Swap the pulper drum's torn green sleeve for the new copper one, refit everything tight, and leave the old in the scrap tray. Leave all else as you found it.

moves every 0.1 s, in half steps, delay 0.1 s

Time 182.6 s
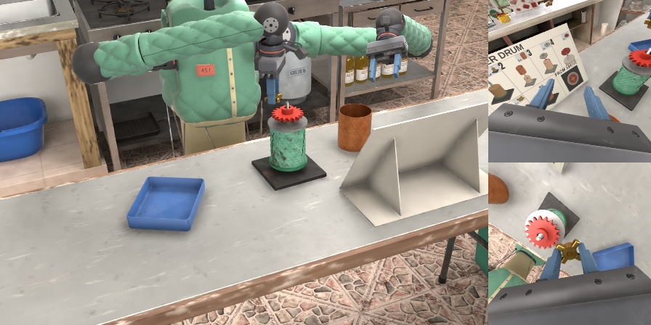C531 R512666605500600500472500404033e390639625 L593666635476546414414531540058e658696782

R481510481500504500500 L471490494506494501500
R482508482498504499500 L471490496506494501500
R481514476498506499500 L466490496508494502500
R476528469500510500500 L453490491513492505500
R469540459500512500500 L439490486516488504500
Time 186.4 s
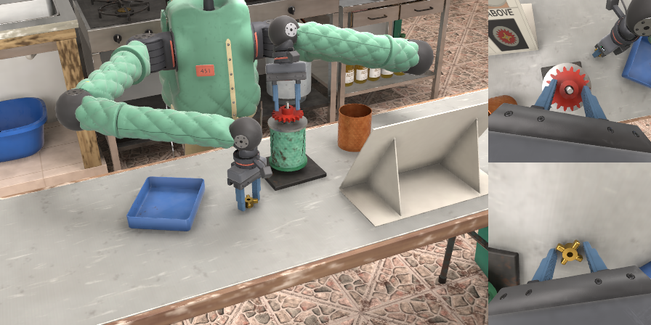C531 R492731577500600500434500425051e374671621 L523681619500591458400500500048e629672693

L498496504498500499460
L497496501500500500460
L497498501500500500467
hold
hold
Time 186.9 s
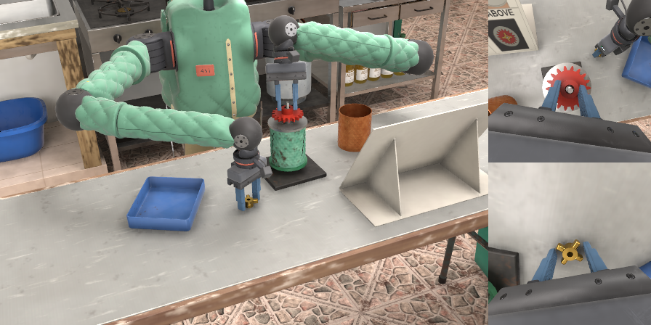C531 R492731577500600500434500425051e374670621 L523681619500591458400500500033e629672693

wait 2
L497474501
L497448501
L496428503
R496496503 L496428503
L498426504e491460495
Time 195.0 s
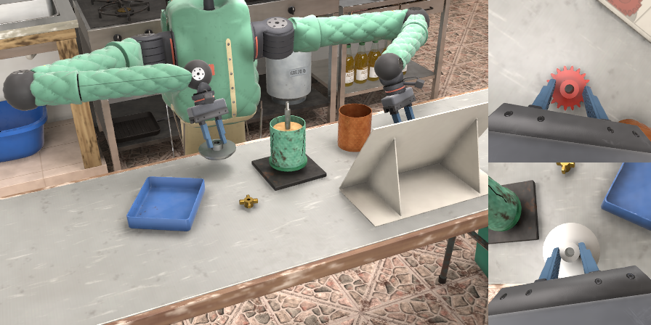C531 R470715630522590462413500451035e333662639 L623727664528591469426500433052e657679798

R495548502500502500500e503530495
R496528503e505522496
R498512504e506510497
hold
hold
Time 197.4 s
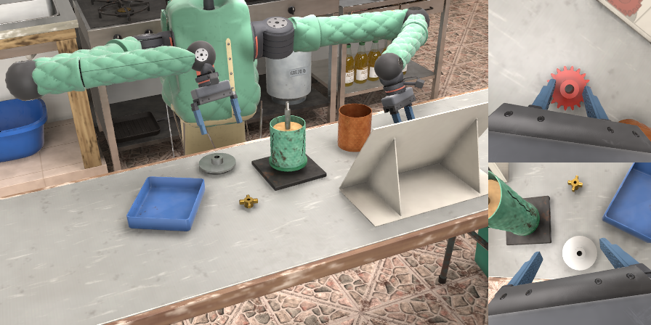C531 R477695629524589461415500447110e337655638 L623727664528591469426500433052e657679798

R573418486498492499500e575460474
R580428485498490499500e582464473
R587436485499490497500e586468473
R595448482497492496500
R598462481496492498500
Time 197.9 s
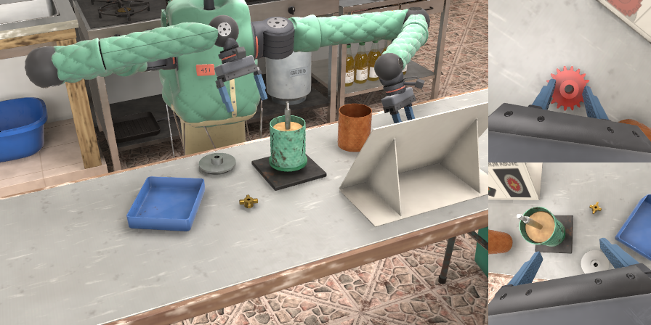C531 R495678625527589463419500441110e356643632 L623727664528591469426500433052e657679798

R602482481498492499500
R594504484499492497500
R576532488497492496500
R552550491496492498500e550528483
R525550495
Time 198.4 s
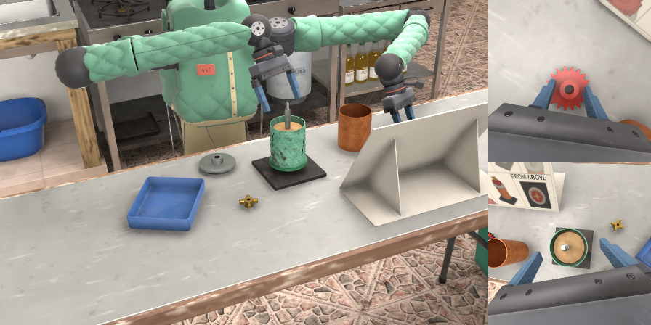C531 R521678619531588464424500435110e378642626 L623727664528591469426500433052e657679797

R509538500498496499500
R499518502499498497500
R497506501
hold
hold
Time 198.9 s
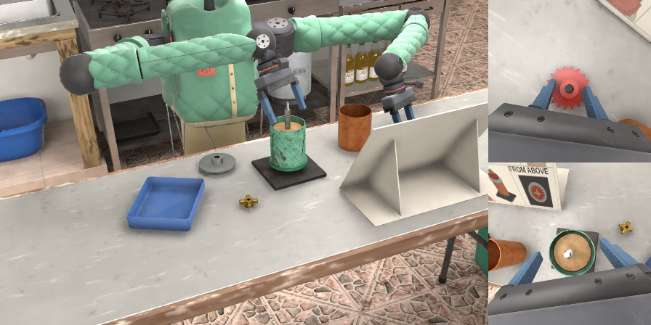C531 R524685619533587464426500433110e381646624 L623727664528591468426500433052e657679798

R498514504
R498532504
R497540501
R497536501
R496534503
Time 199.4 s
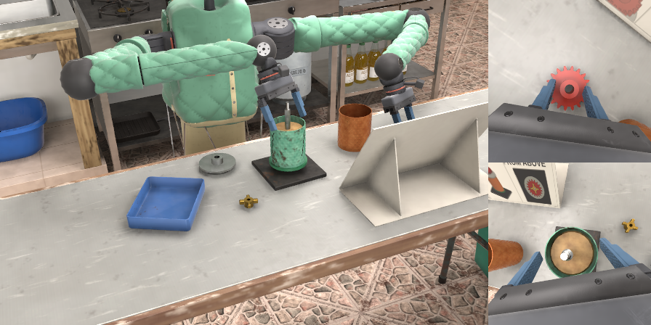C531 R524692619533587464426500433110e381649623 L623727664528591469426500433052e657679798

R498528504
R499516502
R499504502
hold
R496498503500500500460
R497496501500500500460
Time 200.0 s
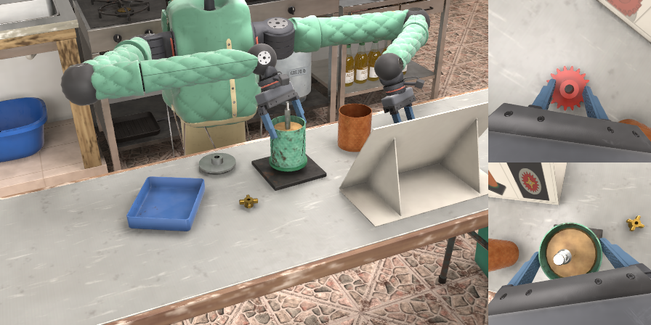C531 R524697619533587464426500433110e381653622 L623727664528591469426500433052e657679798

R497496501500500500460
R497496501500500500490
R496496503500500500490
R496496503500500500490
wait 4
R499468502e508484502
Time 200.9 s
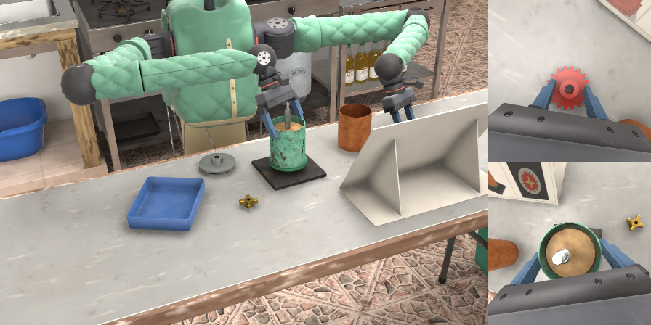C531 R524697619533587464426500433105e381653622 L623727664528591469426500433052e657679798

R499440502e511468506
R498414504e507458508
R496406503
R497400501
R497402501
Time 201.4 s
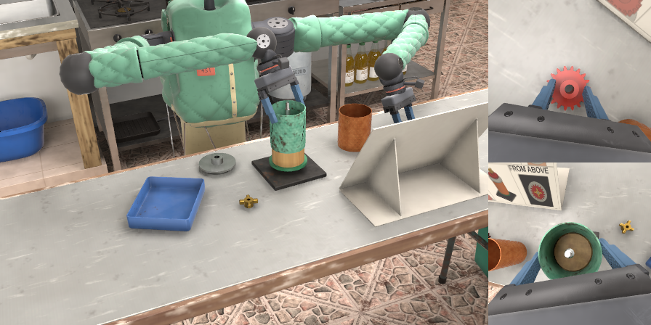C531 R524683619532588464426500433105e381645624 L623727664528591468426500433052e657679798

R497404501
R497402501 L497494501
R497402501 L497474501
R497402501e515456515 L497450501498500499540
R496408503 L496430500498504499540
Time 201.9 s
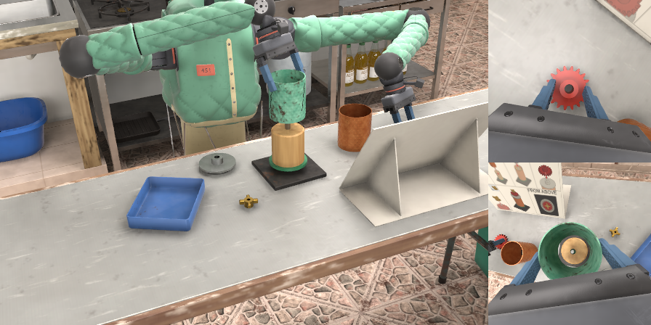C531 R524659619532588464426500433105e382634628 L623725664528591469426500433052e657679797

R493412501498502499500 L491418500500506500540
R475432491498506499500 L479406498500510500540
R450454478500508500500 L464400495498512499532
R421482465500512500500 L444402491498514499500
R402504458500514500500 L425414488499514497500e506496433
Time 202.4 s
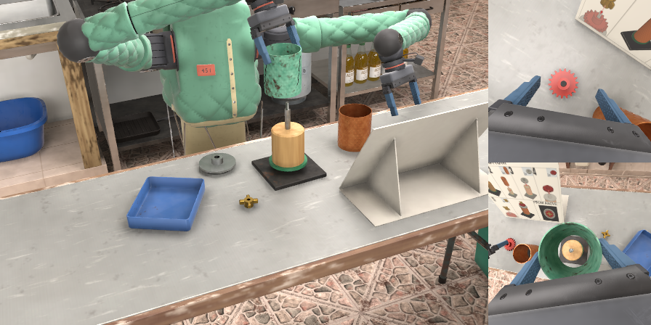C531 R519640617531587463423500436105e380625632 L619705664526590466421499438110e657678794

R397522455500516500500 L413430486499514497500e506492424
R397528455500516500500 L402444485498514499500e503488416
R399536456500516500500 L396464484498514499500e502490411
R403538461500514500500 L393482485498514499500
R402544458500516500500 L397504485500514500500
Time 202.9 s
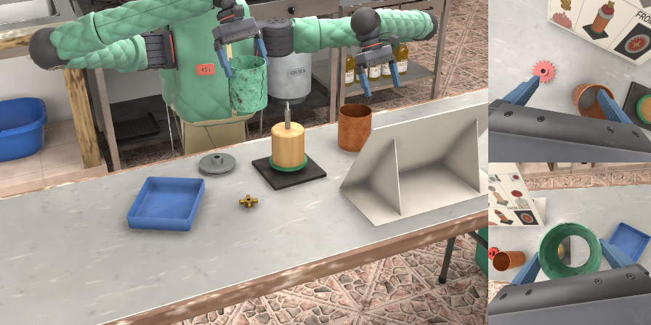C531 R494646605526587459416500446105e358632635 L597688660523589461414500448110e659676776

R404544459500516500500e429536519 L412522488500512500500
R404548459500516500500 L441534492500510500500
R405550461500516500500 L468532497498508499500
R409552463500514500500 L488518501
R411556462500514500500 L495506502
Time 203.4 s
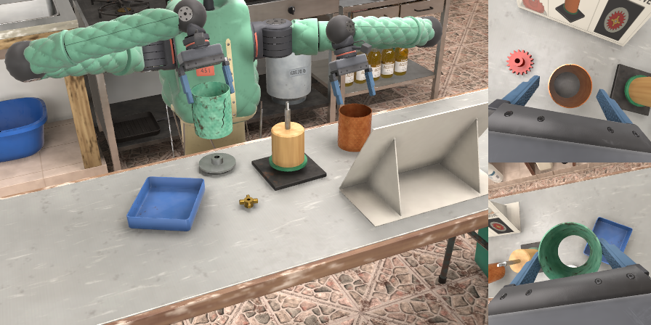C531 R470659594520587456409500459105e338642641 L579694657520589459410500457110e658676762

R410562462500516500500e441542526
R413562463500516500500
R417564465500516500500
R420572467500516500500
R433572472500514500500
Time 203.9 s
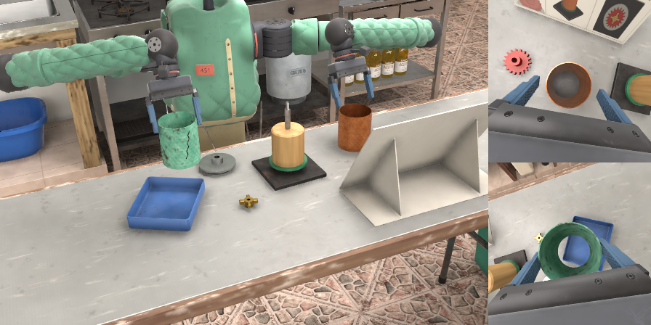C531 R447676585514588454404500472105e322653649 L578695657520589458409500458110e658677761

R446572478500512500500
R464560488500510500500e485528508
R480540494500508500500e495514502
R493518501
hold
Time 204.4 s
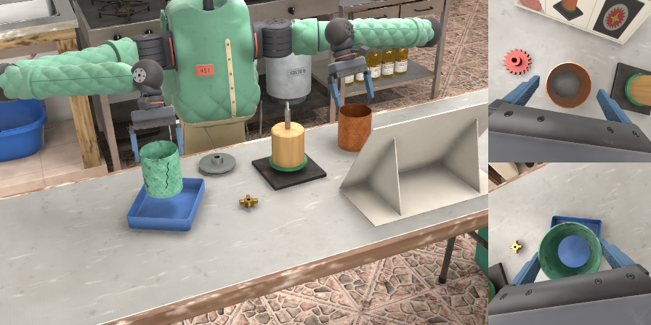C531 R435693579509588453402501482105e314661653 L578695657520589458409500458110e658677762

hold
R499496502
hold
hold
R499496502
R501496503
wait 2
